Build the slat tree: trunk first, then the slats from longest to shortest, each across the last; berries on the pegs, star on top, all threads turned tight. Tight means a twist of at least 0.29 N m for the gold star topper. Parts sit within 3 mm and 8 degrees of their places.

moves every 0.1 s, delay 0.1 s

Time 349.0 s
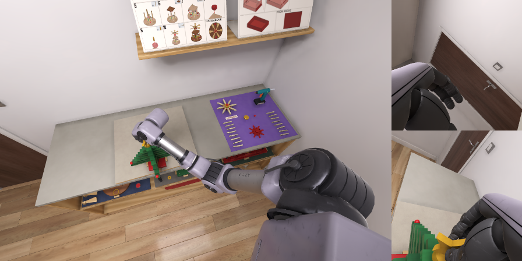C558 R431672346500600500403500524005t515537624i521557625m505557625r489540565l473538559e514644292 L389637210437572527557567453042t515482624i523424625m505425625r487424622l466424609e499653153 E440558

R500500500500523500500r500500497
R500500500500544500500t507540477i498480490m500479488r500500497l500500498
R500500499500556500500t507539477r500500497l500500498
R500500500500558500500i498479490r500500497l500500498
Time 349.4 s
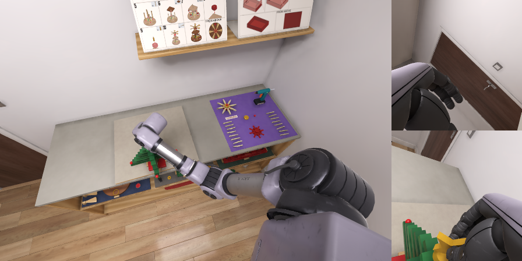C558 R431672346500600500415500553004t514538624i521557625m505557625r489540561l473538556e512645285 L389637210437572527557567453042t515482624i523424625m505425625r487424622l466424609e498653153 E440558

R500500500501558500500
R500500499501557500500r500501498l500501498
R499500499500557499500
R499500499500557499500
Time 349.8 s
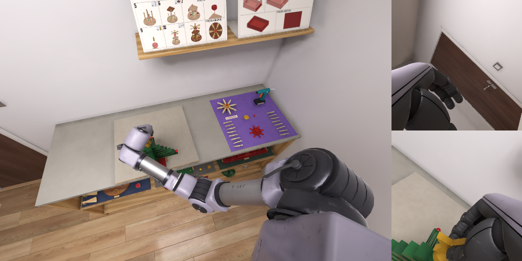C558 R431672346499600500483500598004t515538624i521557625m505557625r488541558l473538553e501640276 L389637210436572527557568453042t515482624i523424625m505425625r487424622l466424609e499653153 E440558

R500500499500551499500r500501498l500501499
R500499499500544500500t505531485i499484493m500484492r500501499
R500499499500526500500t501511496i500494498m500494498
R500499499500510499500t500499500i500501500m500500499r500499501l500499501
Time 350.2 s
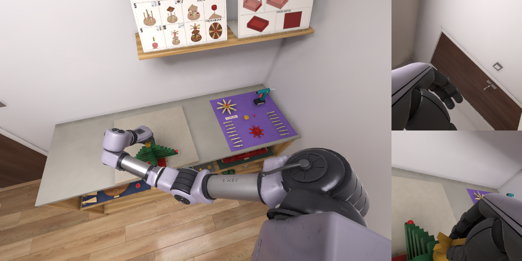C558 R431672346499600500554500584004t514538624i521557625m505557625r488542556l472539552e487628282 L389637210436572527557568453042t515482624i523424625m505425625r487424622l466424609e499653153 E440558

Rm500500499
R500500500i500501500m500500499
Rt500500499m500500499
R500500500t500498500i500502500m500502500
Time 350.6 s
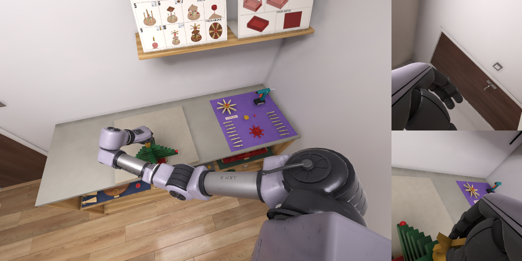C558 R431672346500600500561499579008t514536624i521559625m505559625r488541557l473538553e485626283 L389637210437572527557568453042t515482624i523424625m505425625r487424622l466424609e498653153 E440558

Rt500494500i500505500m500504500r500500503l500500502
Ri501506499m500504500r500499505l500499504
Rt501497500i500503500m500502500r500499506l500499505
R500498500t501498500i500501500m500501500r500500505
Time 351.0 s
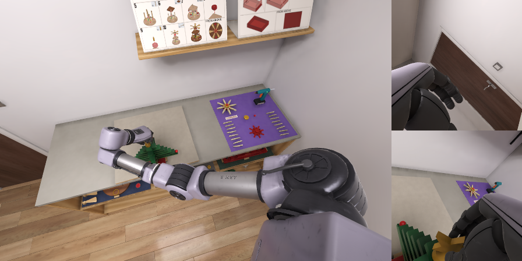C558 R431672346500600500561500579017t514531624i522563625m505563625r489541560l473538555e485626283 L389637210437572527557568453042t515482624i523424625m505425625r487424622l466424609e498653153 E440558

R500491500t500496500i500503500m500504500l500500502
R500485500500496500500m500503500r500500502l500500501
R499489500500477500500l500500501
R500497500500456500500t500499500
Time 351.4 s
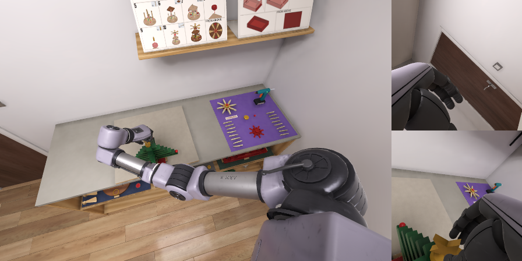C558 R431669346500600500559500581024t515528624i522567625m505567625r489540565l473537559e486626283 L389637210437572527557568453042t515482624i523424625m505425625r487424622l466424609e498653153 E440558

R501501499500445500500
R501500500500443500500
R500499500500442500500
R501500500501442501500
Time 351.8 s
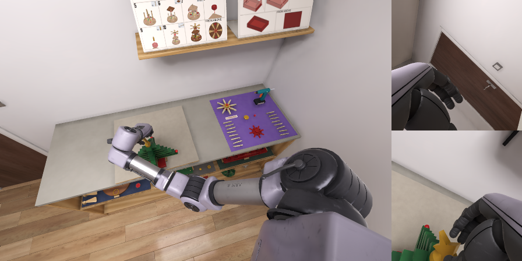C558 R431668346500600499492501600026t515527624i522568625m505567625r489540566l473537559e498638276 L389637210437572527557567453042t515482624i523424625m505425625r487424622l466424609e498653153 E440558

R500500501500442501500
R501500501500442500500
R500499501500443501500
R500500500499441501500
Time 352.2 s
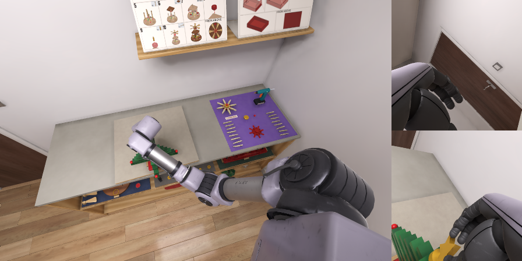C558 R431668346501600500421500561026t515527624i522568625m505567625r489540566l473537559e509644283 L389637210437572527557567453042t515482624i523424625m505425625r487424622l466424609e498653153 E440558

R500500500499442500500
R500500500499443500500
R500500500499443500500
R500499501498445500500
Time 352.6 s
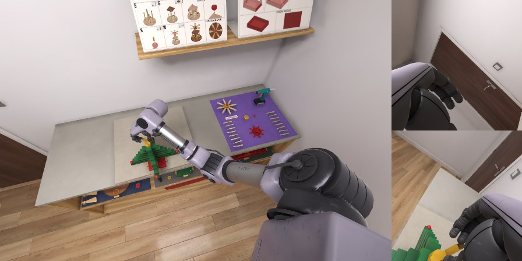C558 R431668346501600502402501481026t515527624i522568625m505567625r489540566l473537559e513640302 L389637210437572527557568453042t515482624i523424625m505425625r487424622l466424609e498653153 E440558

R500499501498454500500
R500500500499467500500t500501500m500499500
R501509499499481500500t500504500i500496500m500496500
R500515499
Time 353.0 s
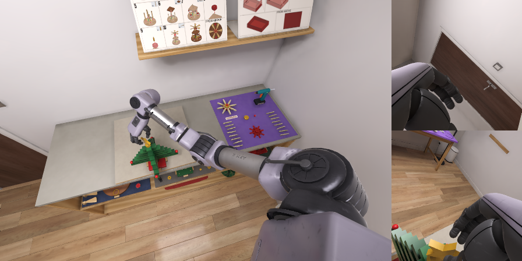C558 R431668346500600501434500424025t515527624i522568625m505567625r489540566l473537559e503627312 L389637210436572527557568453042t515482624i523424625m505425625r487424622l466424609e499653153 E440558

R501513500t501500500i500499500m500500501
Rt501507499i500498500m500497499
Rt500500501i500500501m500499500
Rt500504499i500498500m500496499
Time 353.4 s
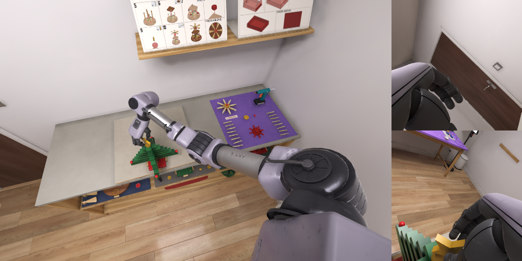C558 R431672346500600500439500420018t515531624i522564625m505564625r489540566l473537559e501625312 L389637210437572527557567453042t515482624i523424625m505425625r487424622l466424609e498653153 E440558

Rt501517494i499491497m500490496r500500498l500501498
Rt504531486i499483494m500483493r500500497l500500497
Rt505536481i498481492m500483491r500500497
Ri499485494m500483491r500500497l500500498
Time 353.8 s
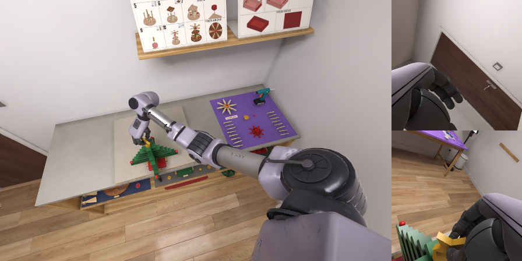C558 R431672346500600500439500421005t515538622i521557623m505558624r489540564l473538557e501625312 L389637210437572527557567453042t515482624i523424625m505425625r487424622l466424609e498653153 E440558

Ri499485494m500482491r500500497l500500498
Rt506534481r500500497l500500498
Rr500501497l500500498
Ri499485493m500482490r500501497l500501498
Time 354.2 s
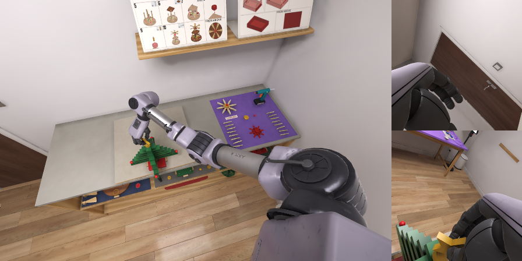C558 R431672346500600500439500421004t515538622i521557624m505557624r489540560l473538555e501625312 L389637210437572527557568453042t515482624i523424625m505425625r487424622l466424609e498653153 E440558

R499500500500504500500
R499500500500523500500
R500500500501544499500r500501499l500501498
R501500499500555500500
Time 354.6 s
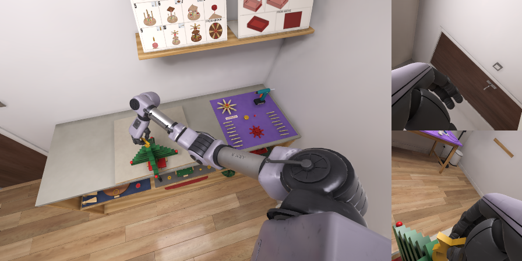C558 R431672346500600500429500430004t515538622i521557624m505557624r488541557l473538553e504629311 L389637210437572527557568453042t515482624i523424625m505425625r487424622l466424609e498653153 E440558

R499500499500558501500
R500500500500557501500
R499500500500557500500
R499500500500558500500
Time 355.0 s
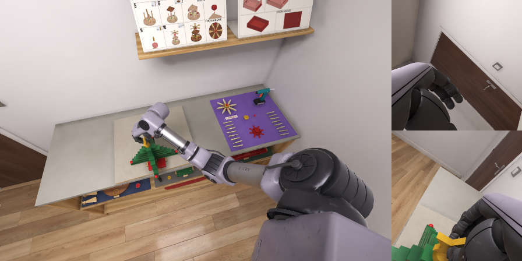C558 R431672346500600500400500502004t515538622i521557624m505557624r488542556l472539551e515643297 L389637210437572527557567453042t515482624i523424625m505425625r487424622l466424609e498653153 E440558

R499499499501558500500
R500499499501558499500
R499499500501558499500
R498500500500557499500
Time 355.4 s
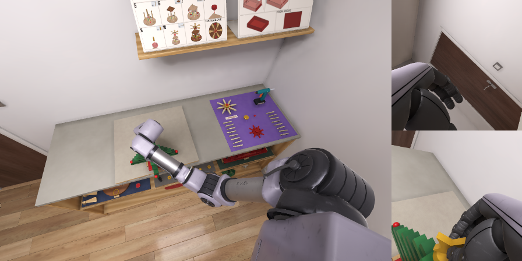C558 R431672346499600499436500577004t515538622i521557624m505557624r488542556l472539551e509645279 L389637210437572527557567453042t515482624i523424625m505425625r487424622l466424609e499653153 E440558

R499500499500557499500
R499499499500558499500
R499499499500555499500
R499499500500547498500
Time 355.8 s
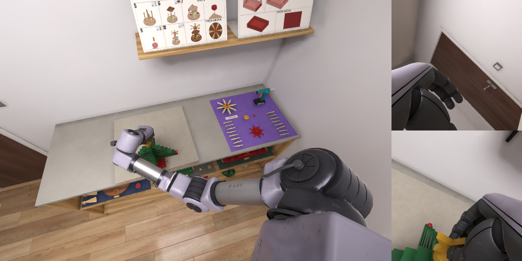C558 R431673346498600500513501599004t515538622i521557624m505557624r488542556l472539551e496637277 L389637210436572527557568453042t515482624i523424625m505425625r487424622l466424609e499653153 E440558

R500499500500535498500t504526488i499488495m500486492r500501499l500501500
R500499499500519499500t501509497i500496499m500495498r500501500
Rt500499500i500501500m500501500r500499500l500499500
R500499499r500499501l500499500
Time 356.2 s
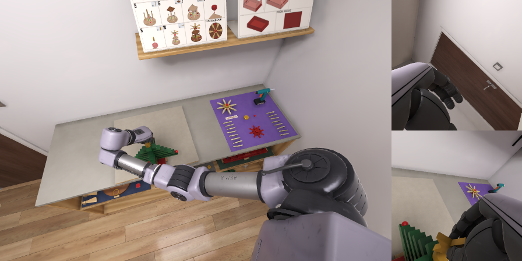C558 R431672346500600501560500580005t515537623i521557624m505558624r488543556l472540551e486626283 L389637210436572527557568453042t515482624i523424625m505425625r487424622l466424609e499653153 E440558

Ri500501500
Rt500500499m500500499
R500498500t500498500i500502500m500501500
R500491500t500492501i501506500m500505500r500500502l500500502
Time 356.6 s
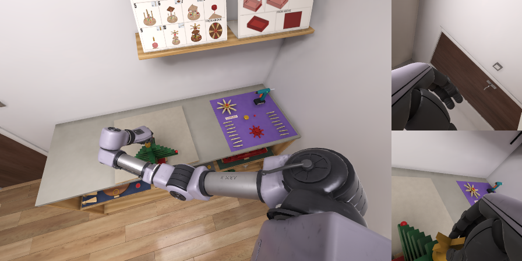C558 R431672346500600501561500579009t515536623i522559624m505560625r488542557l472539551e486626283 L389637210437572527557568453042t515482624i523424625m505425625r487424622l466424609e498653153 E440558

R500485500500496500500t500492501i501509500m500507500r500499505l500499505
R499489500499477500500t500494501i501506501r500499505l500498505
R500496500499456500500t500497501i500502501m500502501r500499505l500499505
R502501499500446500500r500499504
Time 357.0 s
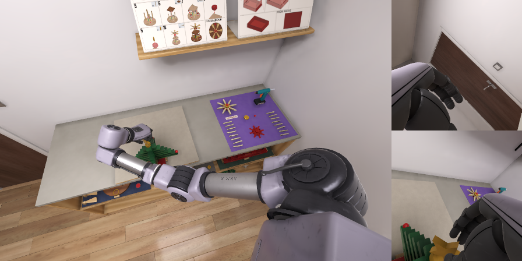C558 R430668346499600500549501587024t515528623i522568625m505567625r489541561l473538555e488628281 L389637210436572527557568453042t515482624i523424625m505425625r487424622l466424609e499653153 E440558

R501500499501443500500r500499503l500500502
R500500500501442500500r500500502
R500500501501443500500l500500501
R501500501501442501500
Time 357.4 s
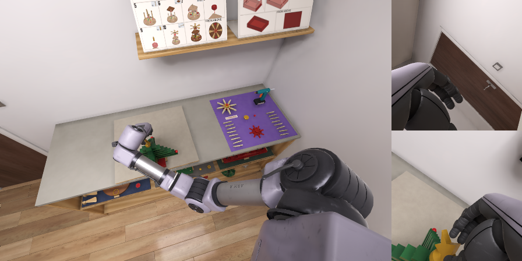C558 R431668345500600499471501596025t514527624i522567625m505567626r489540565l473537559e501641276 L389637210437572527557567453042t515482624i523424625m505425625r487424622l466424609e498653153 E440558

R500500501500443501500
R500500500499442500500
R500500500499442500500
R500499500499442500500
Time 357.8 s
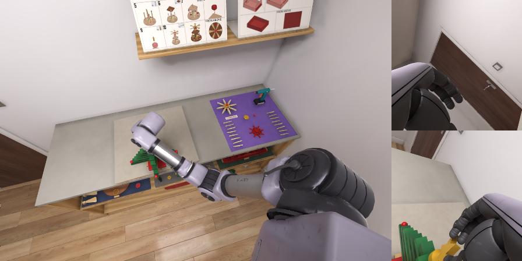C558 R431668346501600501410500543025t514527624i522567625m505567626r489540566l473538559e512644288 L389637210437572527557567453042t515482624i523424625m505425625r487424622l466424609e498653153 E440558

R500499501499442500500
R500499501499443500500
R500500501498444500500
R500499500498454500500
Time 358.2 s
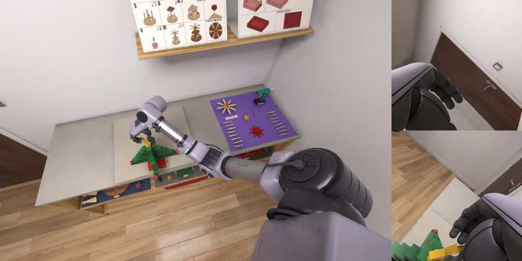C558 R431668346500600502408501461025t514527624i522567625m505567626r489540566l473538559e511637306 L389637210437572527557568453042t515482624i523424625m505425625r487424622l466424609e498653153 E440558

R500500500499467500500t501502500i500498500m500498500
R501509499499481500500t501501500i500499500m500499500
R500516500t501510498i500495499m500495498r500500499l500500499
R501513500500499499500t500501500i500499500m500498500r500500501l500500501
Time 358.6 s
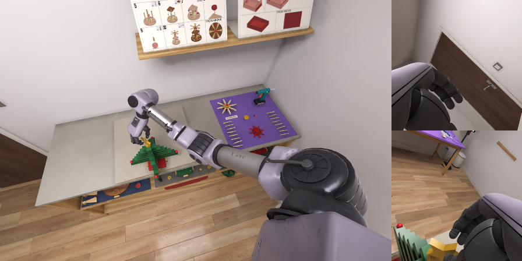C558 R431669346499600500439500421023t515528624i522566625m505566626r489540566l473538559e501626312 L389637210436572527557568453042t515482624i523424625m505425625r487424622l466424609e499653153 E440558

Rt500502500i500499500m500498500r500500501l500500501
Rt501511497i500494499m500494498r500500498l500500499
Rt502522492i499488496m500489495l500500497
Rt503530486i499484494m500485493r500500497
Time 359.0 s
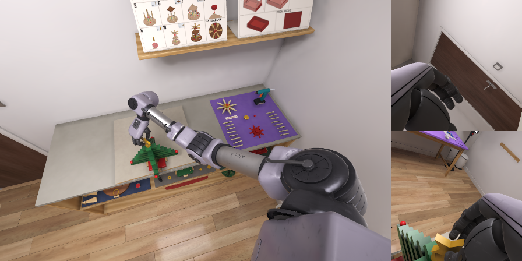C558 R431672346500600500439500420013t515534623i522562625m505561624r489540566l473538559e501625312 L389637210437572527557568453042t515482624i523424625m505425625r487424622l466424609e498653153 E440558

Rt505532482i499485494m500484492r500500497l500500497
Rr500500497
R499500500500504500500t505532482i499484493m500483491r500500497l500500498
R499500500500523500500r500500497l500500498
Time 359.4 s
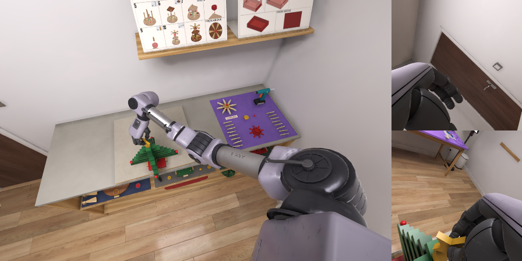C558 R431672346500600500439500420004t515539622i521558624m505559623r489540561l473538556e501625312 L389637210437572527557568453042t515482624i523424625m505425625r487424622l466424609e498653153 E440558

R500500500500544500500l500501498
R501501499500555500500m500482491r500501497l500501498
R500500499500557501500
R499500499500558501500
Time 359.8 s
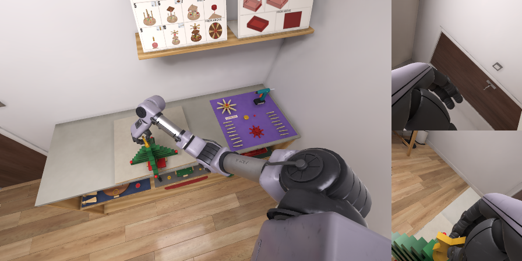C558 R431672346501600500408501462004t515539622i521558624m505558623r488541558l473538553e511637306 L389637210437572527557567453042t515482624i523424625m505425625r487424622l466424609e498653153 E440558

R500500499501558501500t506532482r500501499l500501499
R499500499501558500500
R499500499501558500500
R499500500500558500500r500501499l500501499
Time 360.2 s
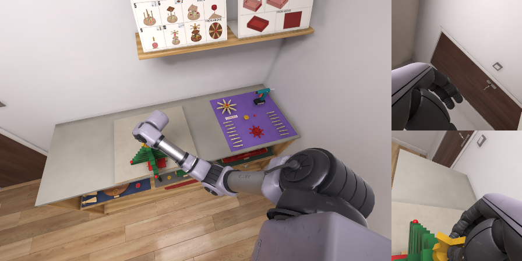C558 R431672346500600500410500543004t515539622i521557624m505558624r488542556l472539552e513645288 L389637210437572527557567453042t515482624i523424625m505425625r487424622l466424609e498653153 E440558

R499500500501558499500
R499500500501558499500
R499500499501557499500
R499500500500558499500
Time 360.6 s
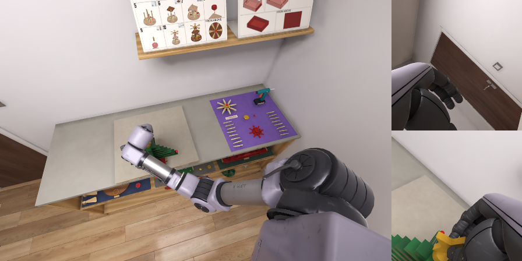C558 R431673346499600499471500596004t515539622i521557624m505558623r488543555l472540551e503642276 L389637210436572527557567453042t515482624i523424625m505425625r487424622l466424609e499653153 E440558

R499499500500557499500
R499499500501547499500
R500499500501534499500t504525488i499488495m500487493
R500499500500519499500t501509497i500496499m500495498
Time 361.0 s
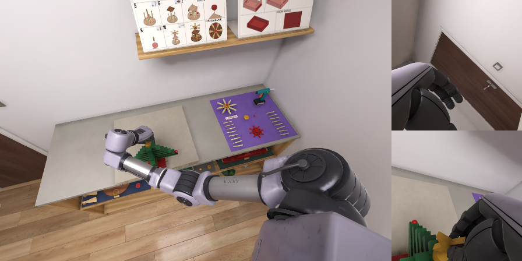C558 R431673346499600500546500589004t515539622i521558624m505558623r488543555l472540551e489630281 L389637210436572527557568453042t515482624i523424625m505425625r487424622l466424609e499653153 E440558

Rt500499500i500501500m500499500
Rm500501500
Ri500501500
Rt500500499
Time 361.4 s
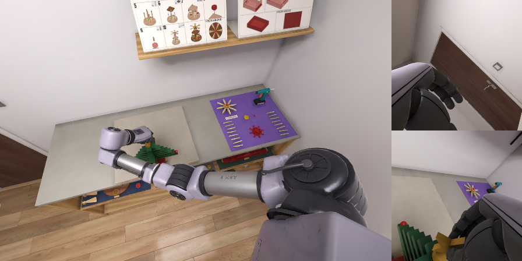C558 R431672346500600500561500580008t515537623i522559624m505560624r488543555l472540551e486626283 L389637210437572527557568453042t515482624i523424625m505425625r487424622l466424609e499653153 E440558

R500498500t500498500i500502500m500502500
R500491500t500492500i501507500m500506500r500499503l500499502
R500485500500497501500t500491502i501507501m500507501r500499505l501498505
R499488500500477501500m500504501r500499505l501498506
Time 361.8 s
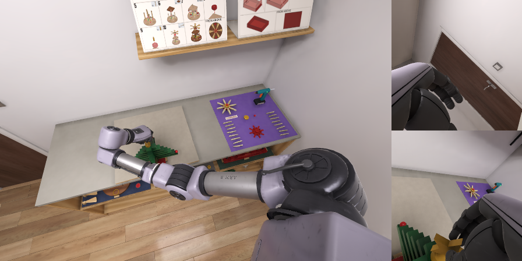C558 R431670346500600500560500580018t515532622i522564624m505564624r488542557l472539552e485626283 L389637210437572527557568453042t515482624i523424625m505425625r487424622l466424609e498653153 E440558

R500497499500456500500r500499506l500499505
R502501498500445499500r500499505l500500503
R501500500500442499500r500499504l500500502
R500499501501443500500
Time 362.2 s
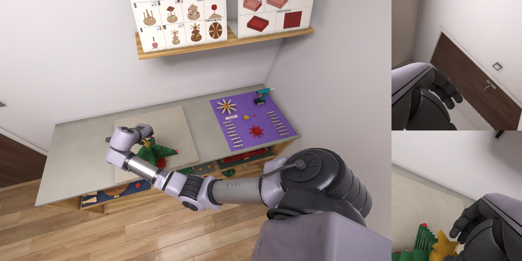C558 R431668345500600499502501600025t515527624i522567625m505567625r489541564l473538558e495636277 L389637210437572527557567453042t515482624i523424625m505425625r487424622l466424609e498653153 E440558

R501500501501442501500
R501501500500442501500
R500500501500442500500r500500501
R499499500500442500500
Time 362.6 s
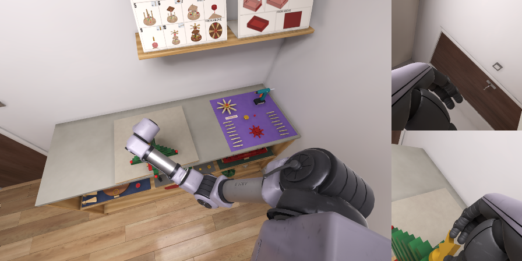C558 R431668346500600500427500569025t515527624i522567625m505567625r489540566l473538559e507644280 L389637210437572527557567453042t515482624i523424625m505425625r487424622l466424609e498653153 E440558

R500500500499442500500
R500500500499443500500
R500500501499442500500
R500500500498442500500
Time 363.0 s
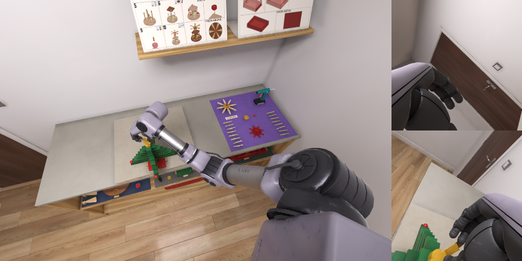C558 R431668346501600502400501491025t515527624i522567625m505567625r489540566l473538559e513642297 L389637210437572527557568453042t515482624i523424625m505425625r487424622l466424609e498653153 E440558

R500499501498445500500
R500499501498455500500
R501500500499466500500t500501500m500499500
R501509499499481500500t500504500i500496500m500496500
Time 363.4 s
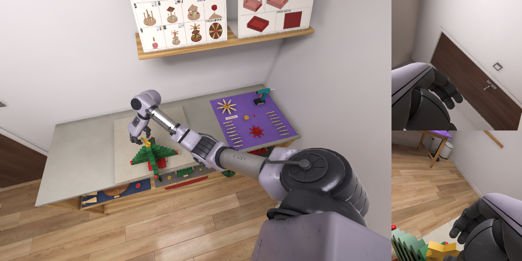C558 R431668346500600501431500428025t515527624i522567625m505567625r489540566l473538559e505629311 L389637210436572527557568453042t515482624i523424625m505425625r487424622l466424609e499653153 E440558

R500516499
R501513500500499499500t501504500i500499500m500498500
Rt502514496i500495498m500494497r500500497l500500499
Rt501500500i500500501m500499500r500499500l500500501
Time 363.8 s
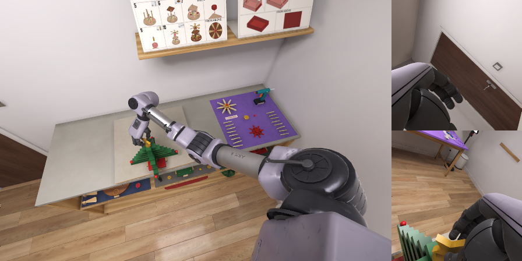C558 R431672346500600500440500420017t515532624i522564625m505563625r489540566l473538559e501625312 L389637210437572527557567453042t515482624i523424625m505425625r487424622l466424609e498653153 E440558

R500500500t500506498i500496499m500497499r500500499l500500499
Rt502518493i499491497m500492497r500501498l500500498
Rt504533483i499482493m500484492r500500497
Rt505533482i499484494m500483492r500500497l500500498
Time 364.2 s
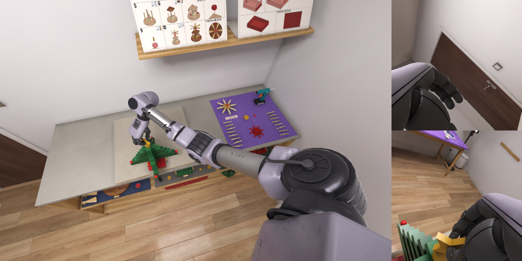C558 R431673346500600500439501420006t515538622i521558623m505559623r489541564l473538557e501625312 L389637210437572527557568453042t515482624i523424625m505425625r487424622l466424609e498653153 E440558

Rr500500497l500500498
Rt505533482i499485493m500483491r500500497l500500498
Rm500483491r500500497l500500498
Rr500501497l500501498
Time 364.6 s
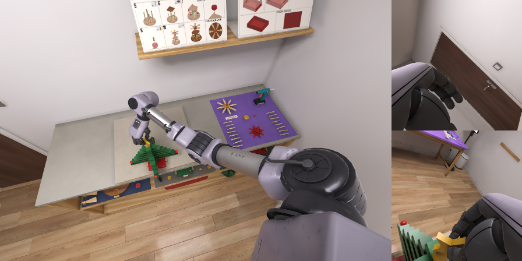C558 R431672346500600500439500420004t515539622i521557623m505558623r489540560l473538555e501625312 L389637210437572527557568453042t515482624i523424625m505425625r487424622l466424609e498653153 E440558

hold
R499500499500504500500r500501498l500501498
R499500500500523500500
R500501500500544500500
